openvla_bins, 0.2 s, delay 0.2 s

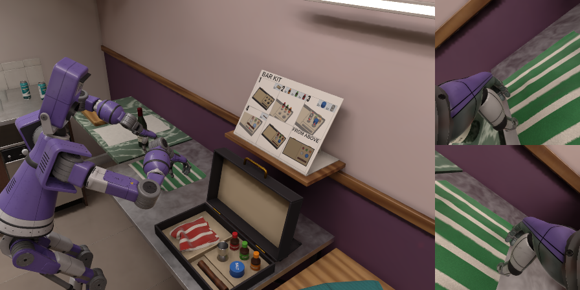R -196 141 1840, -1 88 48, 82 -27 51, 50, tips 15 14 124, 21 80 125, 4 79 125, -13 79 122. L -371 24 2055, 0 88 48, -81 28 -51, 50, tips 15 -14 124, 21 -79 126, 4 -79 125, -12 -80 122. Base. Camera 1077, 0 -88 -48

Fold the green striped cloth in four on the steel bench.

128 146 138 128 128 128 134 128 128 128 128 128 128 128 128 128 128 128 128 128 146 138 128 129 130 134 128 128 128 128 128 128 128 128 128 128 128 128 128 128 128
